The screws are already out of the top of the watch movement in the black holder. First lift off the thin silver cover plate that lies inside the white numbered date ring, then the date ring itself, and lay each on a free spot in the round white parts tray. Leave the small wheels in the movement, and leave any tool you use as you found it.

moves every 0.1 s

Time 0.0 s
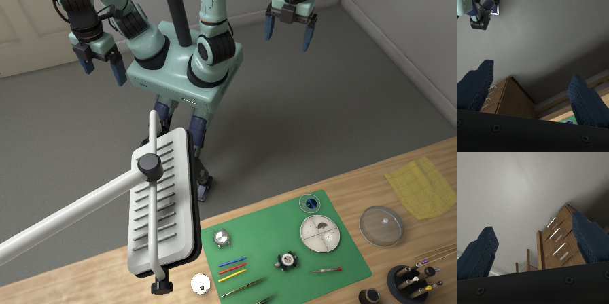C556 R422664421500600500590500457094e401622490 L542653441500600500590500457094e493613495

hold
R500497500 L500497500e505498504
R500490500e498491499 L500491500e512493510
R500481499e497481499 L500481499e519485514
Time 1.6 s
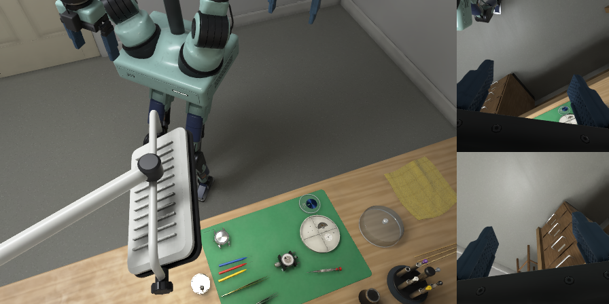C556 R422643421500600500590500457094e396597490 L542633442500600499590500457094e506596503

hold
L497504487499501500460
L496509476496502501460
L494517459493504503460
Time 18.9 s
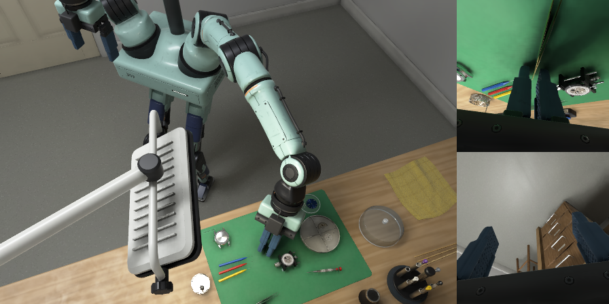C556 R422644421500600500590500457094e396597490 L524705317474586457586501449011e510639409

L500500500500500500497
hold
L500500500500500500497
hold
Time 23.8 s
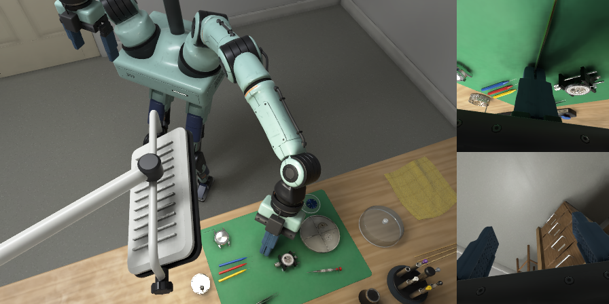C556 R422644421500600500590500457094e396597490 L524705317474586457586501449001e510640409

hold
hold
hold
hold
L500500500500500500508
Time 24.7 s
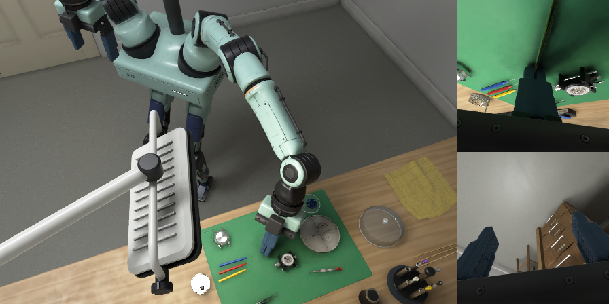C556 R422644421500600500590500457094e396597490 L524705317474586457586501449002e510640409

hold
L500500500500500500508
hold
hold
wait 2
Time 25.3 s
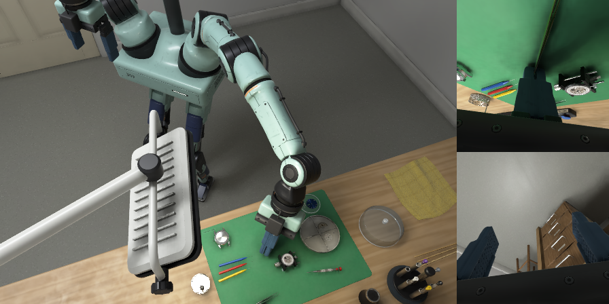C556 R422644421500600500590500457094e396597490 L524705317474586457586501449001e510640409

L500500500500500500512
hold
hold
hold
L500500499
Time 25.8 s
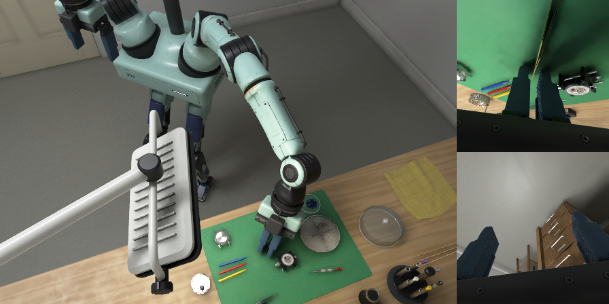C556 R422644421500600500590500457094e396597490 L524705317474586457586501449013e510640409

L499500498
hold
hold
hold
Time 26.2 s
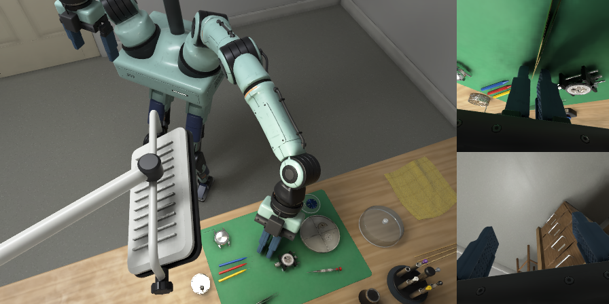C556 R422644421500600500590500457094e396597490 L524705316474586457586501449013e510640409

L500500500500500500487
hold
hold
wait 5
L500500500500500500507
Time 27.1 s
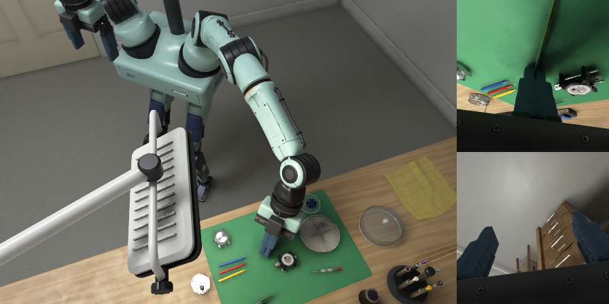C556 R422644421500600500590500457094e396597490 L524705316474586457586501449001e510640409

hold
hold
hold
hold
L500500500500500500512
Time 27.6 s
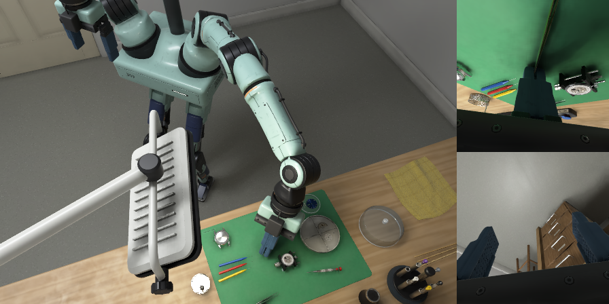C556 R422644421500600500590500457094e396597490 L524705316474586457586501449013e510640409

hold
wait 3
L499500499
hold
hold
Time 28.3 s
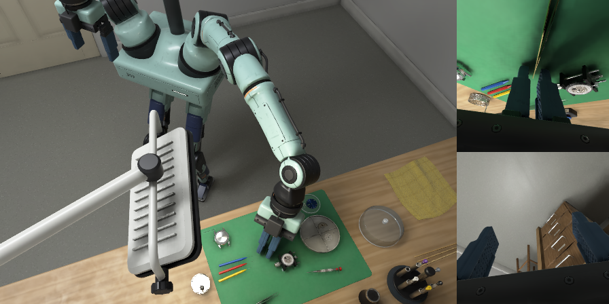C556 R422644421500600500590500457094e396597490 L524705316474586457586501449013e510641409

hold
L500500500500500500487
hold
hold
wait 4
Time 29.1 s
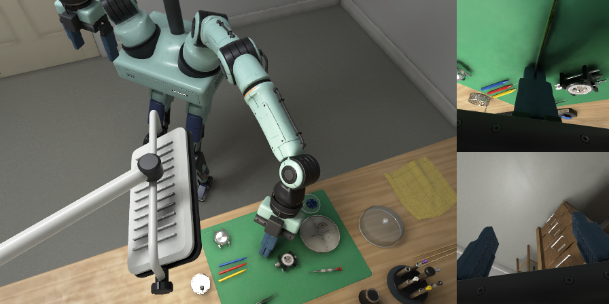C556 R422644421500600500590500457094e396597490 L524705316474586457586501449001e510641409

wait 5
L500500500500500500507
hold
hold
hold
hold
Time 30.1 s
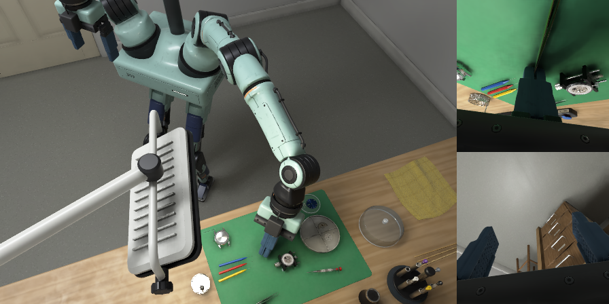C556 R422644421500600500590500457094e396597490 L524705316474586457586501449001e510641409

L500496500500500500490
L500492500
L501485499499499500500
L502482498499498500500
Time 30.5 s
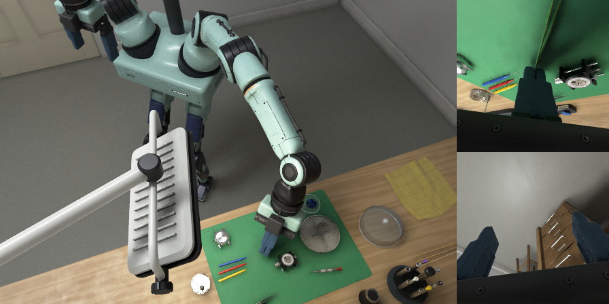C556 R422644421500600500590500457094e396597490 L524702316474586456587500450001e510640409

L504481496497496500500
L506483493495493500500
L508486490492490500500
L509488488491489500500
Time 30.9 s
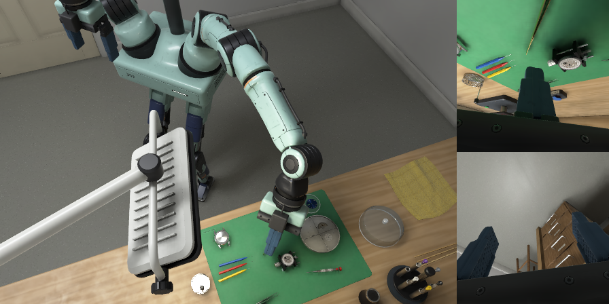C556 R422644421500600500590500457094e396597490 L526697313478583449591498458000e509636411

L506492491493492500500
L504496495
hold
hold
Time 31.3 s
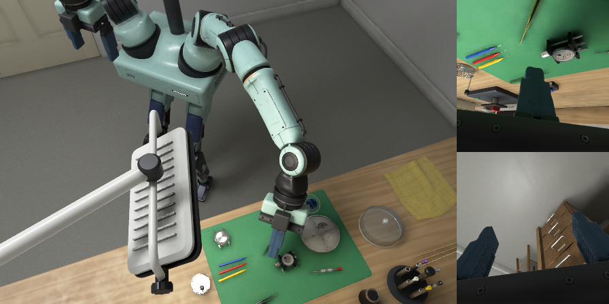C556 R422644421500600500590500457094e396597490 L527695311481581444593496463000e509634412

L498503503502503500518
L495507505504507500500
L492512509507512499500
L491516511509515499500
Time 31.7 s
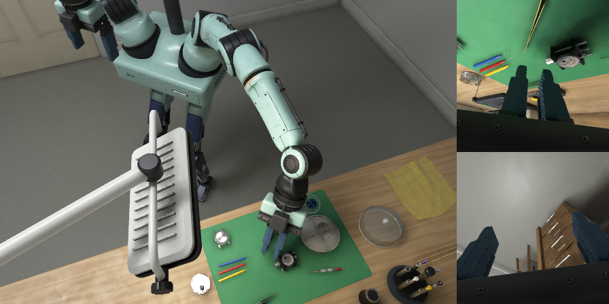C556 R422644421500600500590500457094e396597490 L526698313477584450589497454018e510636411

L492517510508513499500
L494516507505509500500
L497513504
L498511502501502500500
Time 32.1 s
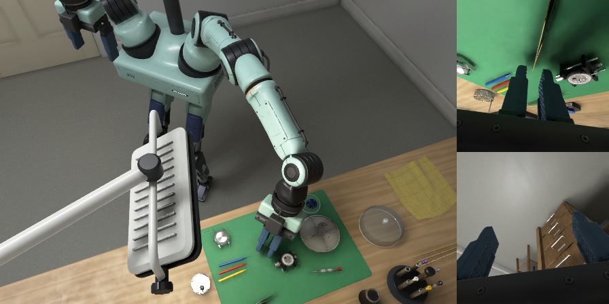C556 R422644421500600500590500457094e396597490 L524703316472586458584500445018e511641409

L500508501
L500507500
hold
L500503500
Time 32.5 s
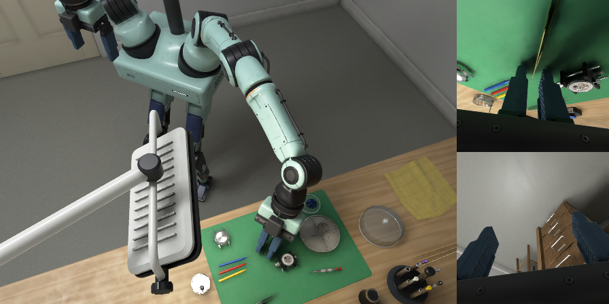C556 R422644421500600500590500457094e396597490 L524705316472587458584500445018e511642408

hold
hold
L500501500500500500495
hold
hold
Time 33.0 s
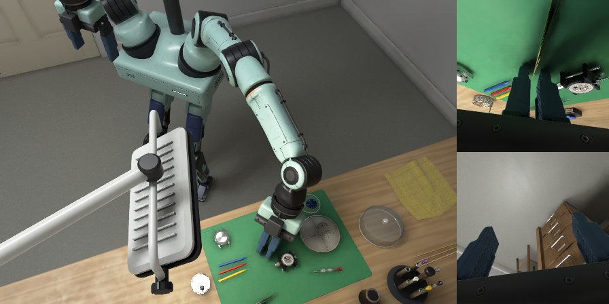C556 R422644421500600500590500457094e396597490 L524705316472587458584500445013e511642408

hold
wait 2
L500500500500500500487
hold
hold
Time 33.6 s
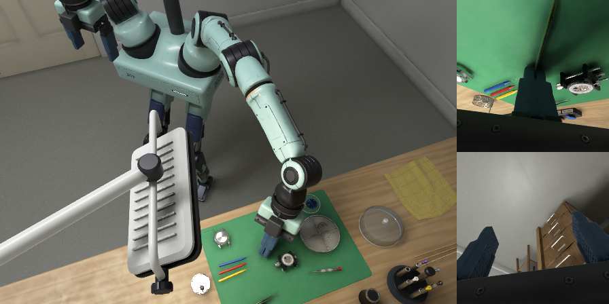C556 R422644421500600500590500457094e396597490 L524705316472587458584500445001e511642408

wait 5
L500500500500500500512
hold
hold
hold
hold
L500500499
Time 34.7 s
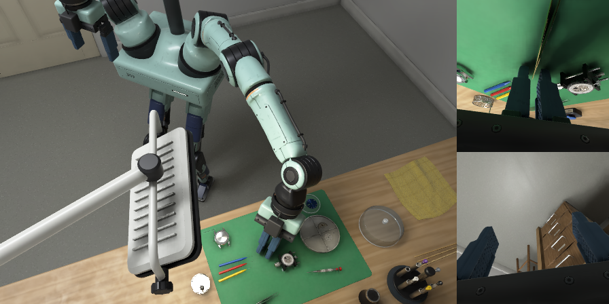C556 R422644421500600500590500457094e396597490 L524705316472587458584500445013e511642408

hold
hold
hold
L500500500500500500487
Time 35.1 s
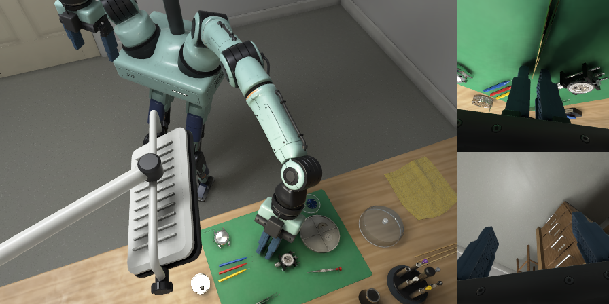C556 R422644421500600500590500457094e396597490 L524705316472587458584500445013e511643408

hold
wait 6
L500499500
L500498500
L500496500
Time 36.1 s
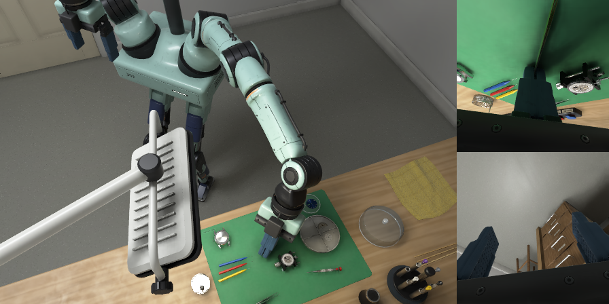C556 R422644421500600500590500457094e396597490 L524705316472587458584500445001e511643408

L500495500
L500493500
L500493500
L500494500
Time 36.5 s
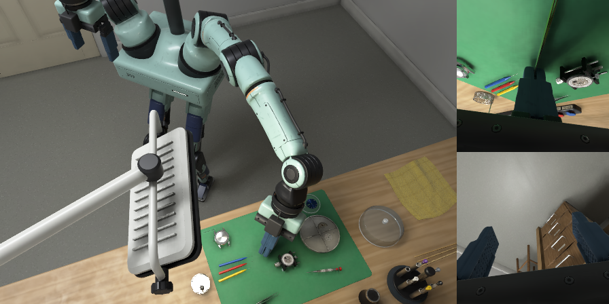C556 R422644421500600500590500457094e396597490 L524703316473587458584500445001e511642408

hold
hold
hold
L501497498499498500500
L503494496497496500500
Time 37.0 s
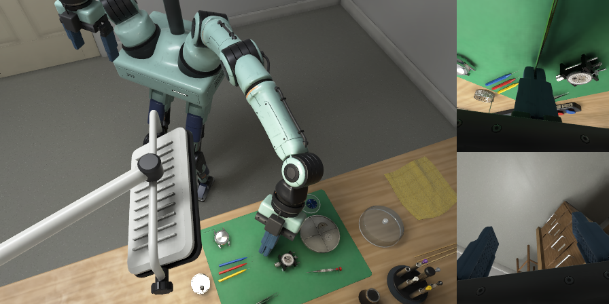C556 R422644421500600500590500457094e396597490 L524702315473587458584500445001e511642409

L506489493495493500500
L508485490493491501500
L509483488491489501500
L510484487490487501500
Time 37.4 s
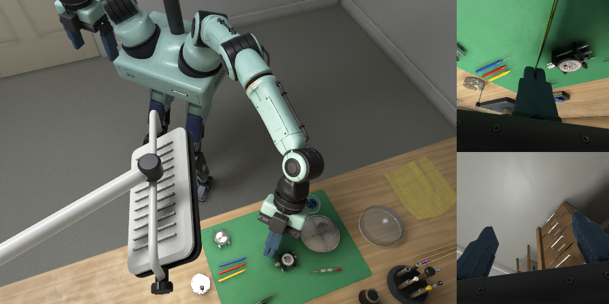C556 R422644421500600500590500457094e396597490 L526698312476583449589497454001e511638410

L510486487490487501500
L511488487491487501500
L511489487491487501500
L510489487490487500500
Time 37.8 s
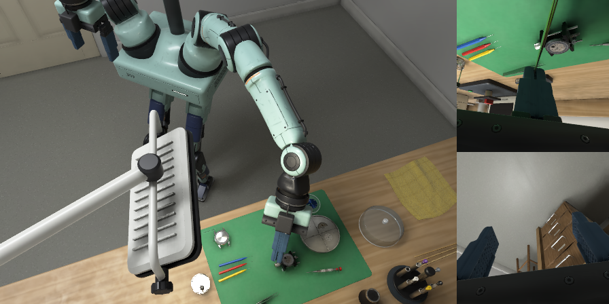C556 R422644421500600500590500457094e396597490 L530693308484576437595494469001e510634412

L510489488490487500500
L510489488490487501500
L511489488490487501500
L511489488490487501500
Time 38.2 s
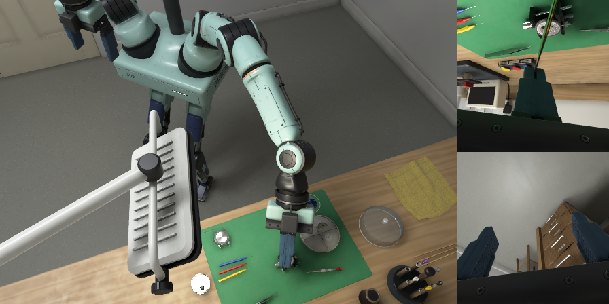C556 R422644421500600500590500457094e396597490 L533689304494568427598492485001e509631414

L511490488491487500500
L511489488491487501500
L511489488490487501500
L511489489490487501500
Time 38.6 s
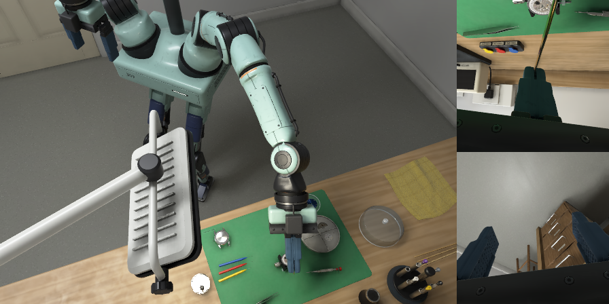C556 R422644421500600500590500457094e396597490 L537686299505559420600492501001e508630414

L511489489490487500500
L511489489490487500500
L511490489490487501500
L511490489490488501500
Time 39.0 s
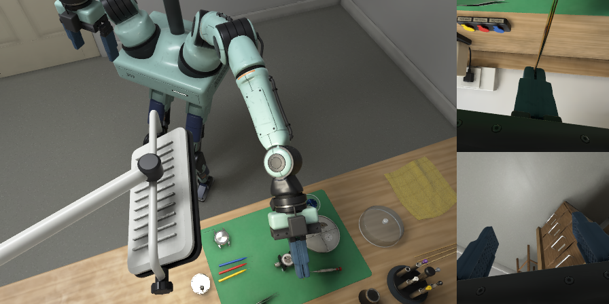C556 R422644421500600500590500457094e396597490 L541682296518550415598494517001e507631413

L511489489491488501500
L511489489491488500500
L510490490491488500500
L509494492492489501500
